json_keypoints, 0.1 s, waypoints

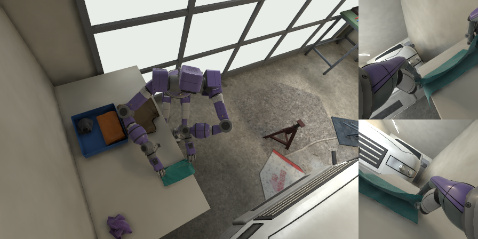R 640 -148 29, 48 32 -82, 74 35 57, 0, tips 15 44 122, 22 55 125, 4 54 124, -13 51 122. L 546 50 29, 57 8 -82, -79 -23 -57, 0, tips 16 -45 122, 21 -56 125, 4 -52 123, -13 -50 121. Base. Camera 961 -258 1469, -46 15 -87, 5 99 15
{"right": {"points": [582.4, -186.5, 127.0, 632.6, -151.3, 23.3, 647.4, -144.3, 34.8], "thumb": [15.4, 44.1, 122.0], "index": [21.9, 54.8, 124.9], "middle": [4.4, 53.7, 124.5], "ring": [-12.8, 50.9, 121.7]}, "left": {"points": [478.1, 40.8, 126.9, 538.5, 48.0, 23.0, 554.3, 52.5, 34.4], "thumb": [15.8, -45.5, 121.9], "index": [21.0, -55.6, 125.3], "middle": [4.0, -52.3, 123.3], "ring": [-12.7, -50.3, 121.4]}, "base": [0.0, 0.0, 0.000]}

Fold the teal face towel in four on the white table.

{"right": {"points": [585.1, -185.2, 128.0, 635.3, -150.1, 24.3, 650.1, -143.1, 35.8], "thumb": [17.8, 60.2, 114.6], "index": [20.0, 42.9, 119.9], "middle": [4.1, 49.8, 122.6], "ring": [-12.8, 50.8, 121.7]}, "left": {"points": [480.8, 42.1, 127.9, 541.3, 49.2, 24.0, 557.0, 53.8, 35.4], "thumb": [17.6, -60.9, 114.5], "index": [19.9, -42.2, 119.7], "middle": [4.3, -48.9, 121.7]}, "base": [0.0, -0.2, 0.000]}
